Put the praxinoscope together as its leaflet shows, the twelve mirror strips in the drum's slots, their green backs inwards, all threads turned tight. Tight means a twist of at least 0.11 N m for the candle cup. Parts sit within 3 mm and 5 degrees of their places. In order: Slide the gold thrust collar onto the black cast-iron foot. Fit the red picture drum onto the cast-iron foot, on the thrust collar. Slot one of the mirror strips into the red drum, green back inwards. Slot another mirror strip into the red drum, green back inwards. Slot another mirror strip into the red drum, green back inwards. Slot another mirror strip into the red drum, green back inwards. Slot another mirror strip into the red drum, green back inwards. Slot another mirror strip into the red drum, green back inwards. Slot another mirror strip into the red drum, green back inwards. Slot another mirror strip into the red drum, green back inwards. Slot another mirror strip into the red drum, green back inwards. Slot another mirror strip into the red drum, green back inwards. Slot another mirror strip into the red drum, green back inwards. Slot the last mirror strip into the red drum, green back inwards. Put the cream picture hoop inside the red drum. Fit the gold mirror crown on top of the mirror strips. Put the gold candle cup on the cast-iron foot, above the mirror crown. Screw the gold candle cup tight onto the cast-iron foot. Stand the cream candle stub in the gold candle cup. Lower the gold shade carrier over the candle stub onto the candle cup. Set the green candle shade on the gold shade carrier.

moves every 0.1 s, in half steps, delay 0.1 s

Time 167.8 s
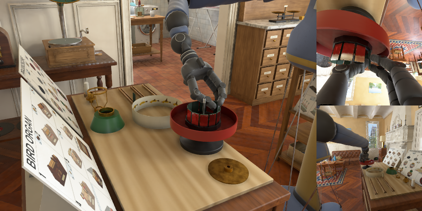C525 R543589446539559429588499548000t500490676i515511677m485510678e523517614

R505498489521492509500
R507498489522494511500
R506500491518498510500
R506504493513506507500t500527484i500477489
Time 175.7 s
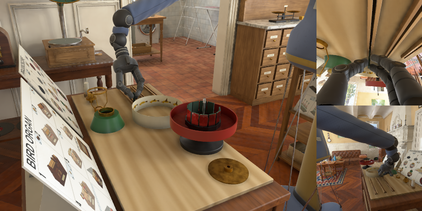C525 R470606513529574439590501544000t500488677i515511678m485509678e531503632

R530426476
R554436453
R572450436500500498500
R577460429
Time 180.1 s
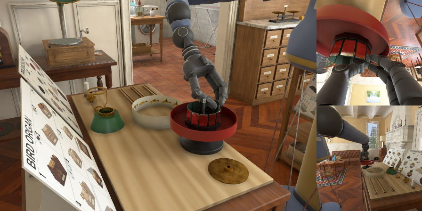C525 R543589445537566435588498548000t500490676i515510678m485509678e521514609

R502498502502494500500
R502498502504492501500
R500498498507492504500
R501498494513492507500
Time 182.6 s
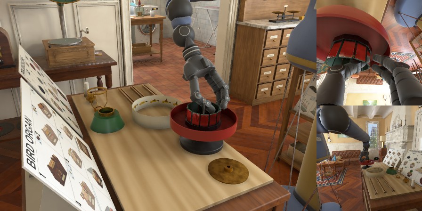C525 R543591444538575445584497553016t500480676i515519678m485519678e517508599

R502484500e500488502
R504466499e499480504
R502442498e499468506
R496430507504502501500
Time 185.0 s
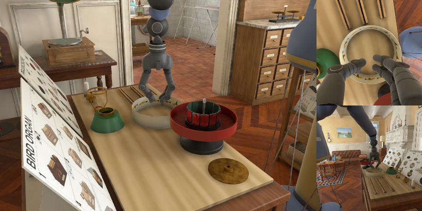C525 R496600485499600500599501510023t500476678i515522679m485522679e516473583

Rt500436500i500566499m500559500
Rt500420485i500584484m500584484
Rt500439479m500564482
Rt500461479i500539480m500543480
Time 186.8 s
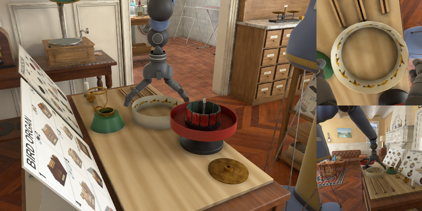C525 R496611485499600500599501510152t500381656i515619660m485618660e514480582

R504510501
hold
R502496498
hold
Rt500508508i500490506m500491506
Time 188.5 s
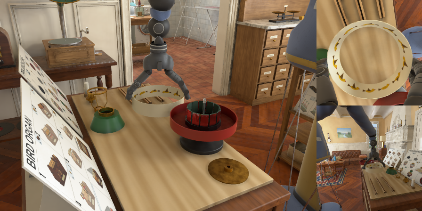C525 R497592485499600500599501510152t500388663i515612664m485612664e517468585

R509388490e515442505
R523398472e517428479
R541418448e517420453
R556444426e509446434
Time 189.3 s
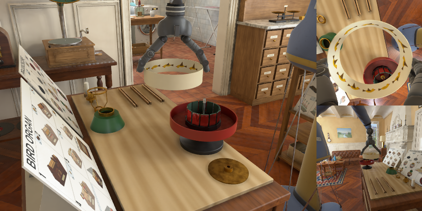C525 R513568463499600501599501510152t500388663i515612664m485612664e520449564

R572498410e512474409
R569506413m500495503e515474407
R564516418e509500416
R549536437e498526438
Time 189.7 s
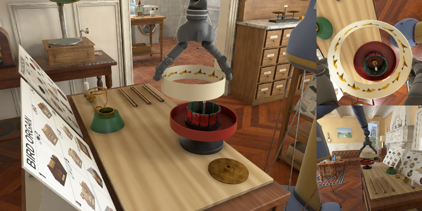C525 R527570445499600501599501510152t500388663i515612664m485612664e523445543

R526558467e488546460
R510562490e486546482
R505548497
R504528499
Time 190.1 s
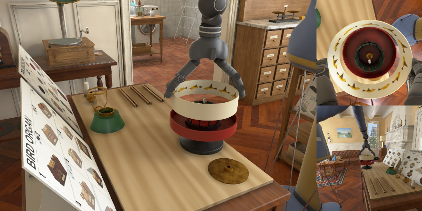C525 R532582438499600501599501510152t500388663i515612664m485612664e521453537

hold
R502500498
Ri500495503m500495503
hold
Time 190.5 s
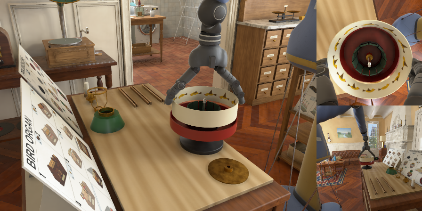C525 R532584438499600500599501510152t500388663i515611664m485612664e521454537

hold
hold
R504504499502500500500
R504512501503500503500
R502516498503500503500
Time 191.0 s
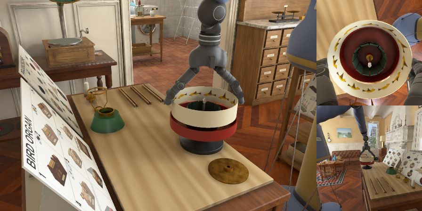C525 R532585438499600501599501510152t500388663i515611664m485611664e521455535

R502516498
R502520498
R502522500
R502522498
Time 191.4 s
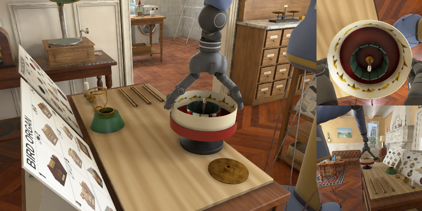C525 R532590438498600502599502510152t500388663i515611664m485611664e520458534

R502520498
R504512499
hold
hold
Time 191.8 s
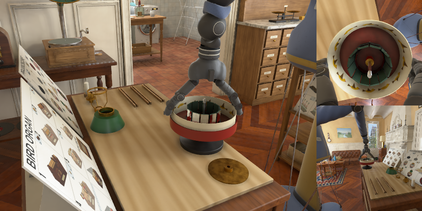C525 R532594438498600502599502510152t500388663i515611664m485611664e520460533

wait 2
Rt500502502i500497502m500497502
Rt500499500i500500501m500500501
Rt500499499i500502499m500502499
Rt500498498i500503498m500503498
Rt500497496i500504497m500504497
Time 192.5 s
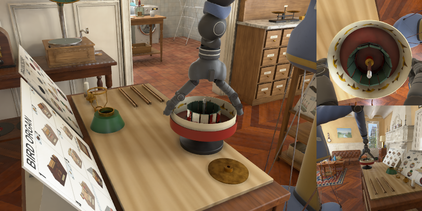C525 R532593438498600502599502510152t500386662i515613664m485613663e520460533

Rt500494494i500506496m500506496
Rm500504497
Rt500498497
Rt500500499m500502499
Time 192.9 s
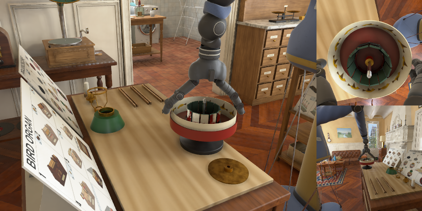C525 R532593438498600502599502510152t500381656i515618660m485617661e520460533

Rm500502499
R502494498
R502484498
R502468498e505480505
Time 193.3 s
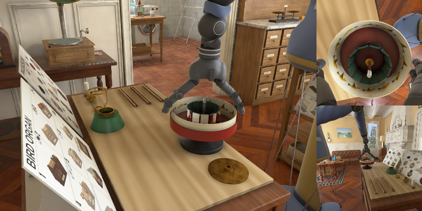C525 R532592438498600502599502510152t500381656i515618660m485619660e520459533

R504452499e506472508
R504444499e507468514
R502440498498500498500e506470518
R502448498497500497500e506474520
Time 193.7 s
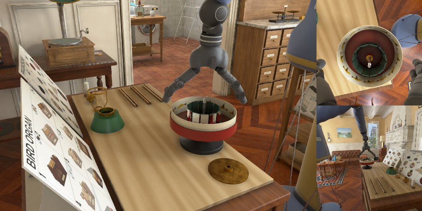C525 R533581438498600502599501510152t500381656i515618660m485619660e522452536

R500462498e503484515
R503480497
R503490497
hold
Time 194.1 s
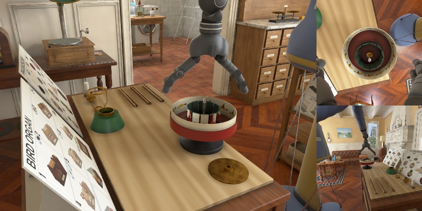C525 R532576438499600500599501510152t500381656i515618660m485619660e522449538

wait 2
Rt500501502i500499501m500499501
Rt500507507i500493506m500492506
Rt500517514i500482512m500482512
Rt500524517i500476515m500476515
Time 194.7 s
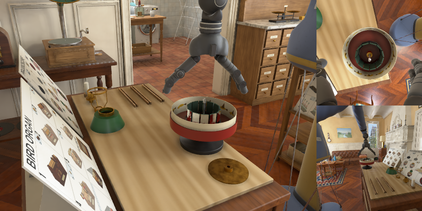C525 R532576438499600500599501510152t500388663i515611666m485611666e522449538

Rt500521513i500479512m500480512
Rt500512507
Rt500504503m500494503
hold
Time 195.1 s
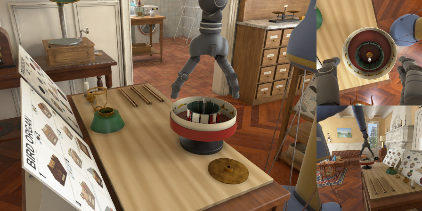C525 R532576438499600500599501510152t500408676i515591677m485592677e522449538

hold
R502482498t500509500i500490500m500491500
R505468497500502500500t500512500i500487500m500487500
R509460490500518500500t500511500i500488500m500488500
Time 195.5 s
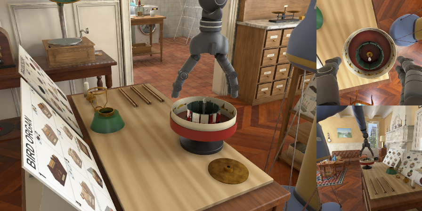C525 R532573438499600500600501510143t500416677i515581678m485582678e523447539

R510460482500538500500t500509500i500488500m500488500
R513474470500556500500t500507500i500488500m500488500
R516490465500566500500t500506499i500488500m500488500e503508470
R517502461500572500500t500506499i500488500m500488500e513490460
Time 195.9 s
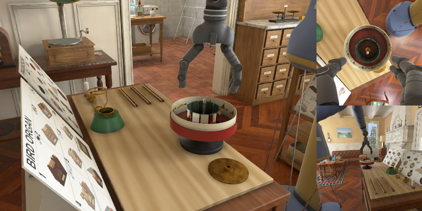C525 R535568433499600500596501472118t500426677i515567678m485567678e524447535

R517502463500572500500t500507500i500488500m500488500e511494461
R519504463498572500500t500508500i500488500m500488500e501516467
R518506465498574500500t500509500i500488500m500488500
R518506465500574500500t500510500i500488496m500488496e504516464
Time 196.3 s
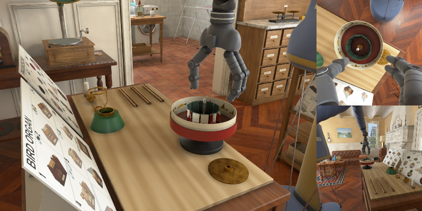C525 R538569424499600500561501421091t500437677i515550678m485551678e525448527

R517506463500572500500t500510500i500488491m500488491e511500461
R519506461500572500500t500510500i500487484m500487485e506510462
R519506461498572500500t500509500i500488486m500488486e501522467
R517510463498572500500t500511494i500489491m500489491e512502464
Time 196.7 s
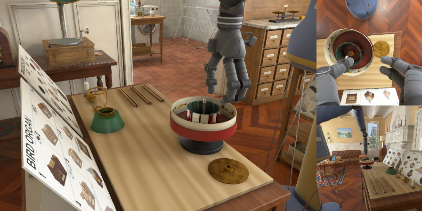C525 R541571417500600501518501402065t500448677i515535663m485535663e527450519

R516512465500572500500t500512489i500497497m500497497e513506462
R519512463500574502500t500512485i500496499m500496499e504526464
R517520463498574502500t500513487m500497500e495546468
R516528465498572500500t500510493i500497500e495552468
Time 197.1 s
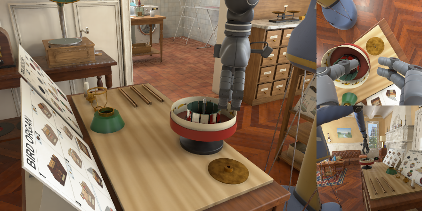C525 R544574409499600500463500407042t500464661i515529660m485529660e528454511

R516538467500570500500t500505499i500500501m500499500e495558466
R515546471500560500500t500499503i500496499m500496498e497558467
R512554474500548502500t500494502i500499500m500499500
R508562483500532502500t500504498
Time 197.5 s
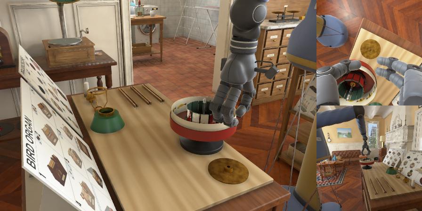C525 R547586402499600501424500435038t500466661i515526660m485526659e528465504

R506564491498516502500t500504498
R505566497t500505498i500501500m500501500
R502566500e496544489
R502566500500500500500e499542487
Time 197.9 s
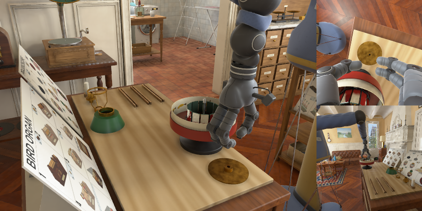C525 R547601402499600501421500438034t500471659i515527660m485527660e527476501

R502562500e498544489
R502552498e497538495
R502538500
R502518500
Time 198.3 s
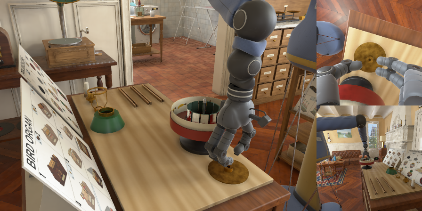C525 R547612402500600501421500438034t500471659i515527660m485527660e527483499

hold
hold
R502498498
hold
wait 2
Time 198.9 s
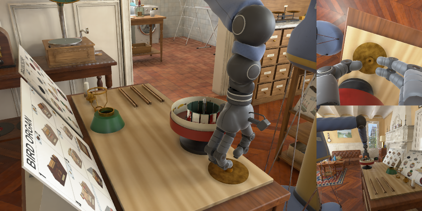C525 R547612401499600500421500438034t500471659i515527660m485527660e527484499

R502506500
R502516500
R502524500
R500528500
R500526500
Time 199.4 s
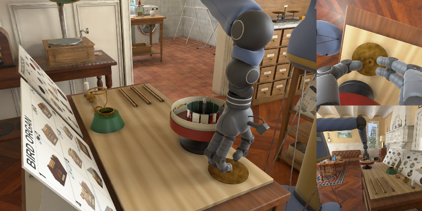C525 R547616402500600500421500438034t500471659i515527660m485527660e526487499

R502520500
R504510501
hold
hold
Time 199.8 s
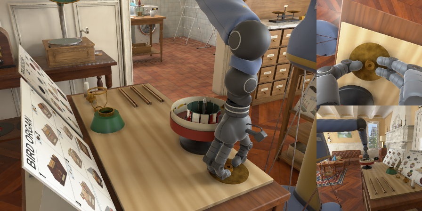C525 R547620402500600500421500438033t500471658i515527660m485527660e526490499

Rt500503500i500496500m500496500
Rt500504500
Ri500496500m500495500
Rt500503500i500496500m500495500
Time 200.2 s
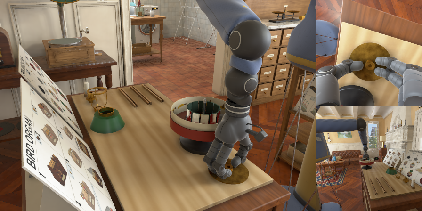C525 R547620402500600500421500438026t500475658i515524660m485524660e526490499

Rt500503500i500496500m500496500
Ri500496500m500495500
Rt500503500i500496500m500496500
Rt500503500i500496500m500496500
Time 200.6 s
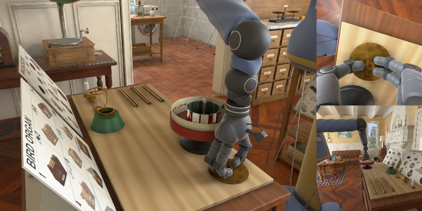C525 R547620402499600500421500438018t500478658i515519660m485518660e526490499

Rt500504500i500496500m500495500
Rt500504500i500496500
Rt500500499i500499500m500499500
Rt500503498i500497498m500498498
Rt500506496i500494497m500495497
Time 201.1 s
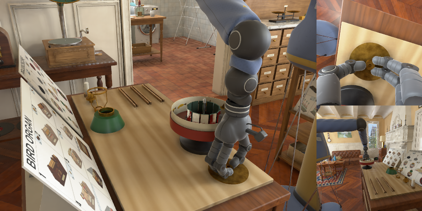C525 R547620402499600500421500438014t500480658i515517660m485515660e526490499

Rt500508496i500494497m500494497
R502496500t500509496i500493497m500493497
R503484497
R506468491e506480491
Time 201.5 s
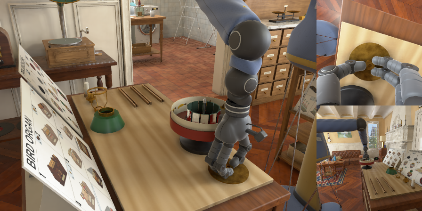C525 R547619402499600500421500438012t500481658i515516660m485515660e526489499

R512448474t500507497i500492496e513470480
R519432461e519464471
R516412467e517452479
R508398483500498500500e511440496
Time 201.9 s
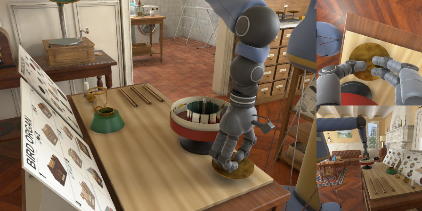C525 R549608396499600500421500438011t500482658i515516660m485515660e529480495

R499396504500482500500e505432513
R496406520500462500500e500434527
R489428532500446500500e499436533
R487452540502434498500
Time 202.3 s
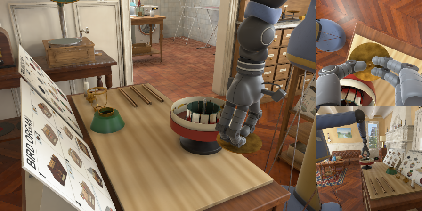C525 R548587398499600500435499424011t500482658i515516660m485515660e530465501

R484470542502428500500
R485478540502428500500
R485482540502428500500e499462533
R485484540502428500500e501458533
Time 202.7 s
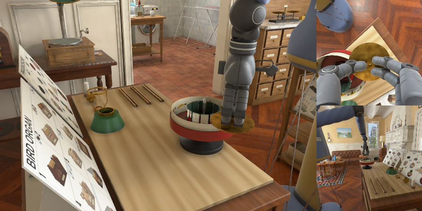C525 R545581407499600500482500402011t500482658i515516660m485515660e529455509

R486486542502428498500e501462533
R485484540500428498500e498468534
R485484540500428500500e501466533
R486486542502430500500e504464530
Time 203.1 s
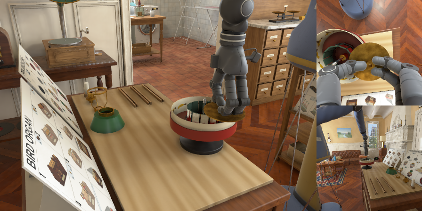C525 R541579416500600500536500407011t500482658i515516660m485515660e529446516

R487484540502430500500e506464530
R485486540502428500500e506466530
R485484540500428500500e505468532
R485484540500428500500e507466532
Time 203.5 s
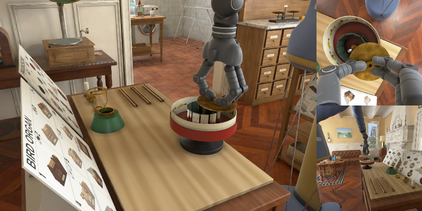C525 R537576425499600500579501439011t500482658i515516660m485515660e531438524

R487484540502428500500e510464529
R487486540502430500500e508468526
R487492538502434500500e506474526
R487498530500442500500e506482520
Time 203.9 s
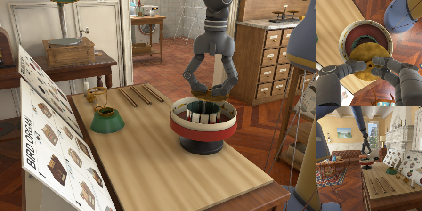C525 R534573434499600500599501487011t500482658i515516660m485515660e533430530

R494512519500464500500
R498520508500486500500
R502516500
hold
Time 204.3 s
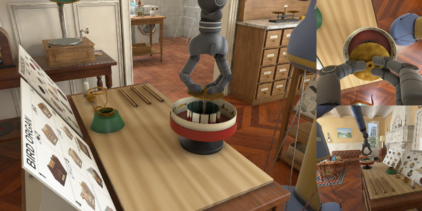C525 R532577438500600500599500510011t500482658i515516660m485515660e533431531

hold
hold
Rt500506498i500491495m500492496
hold
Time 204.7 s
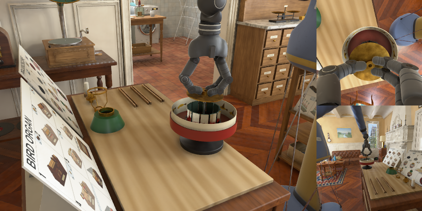C525 R532577438500600500600500510011t500482658i515516660m485515660e533431531

hold
R502506498501498494500
R502512498503498488500
R502514498
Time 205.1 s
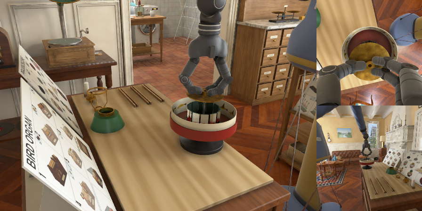C525 R532578438503600501599497511011t500481658i515516660m485515660e531433531

R502512498
R504510499
R504510499
hold
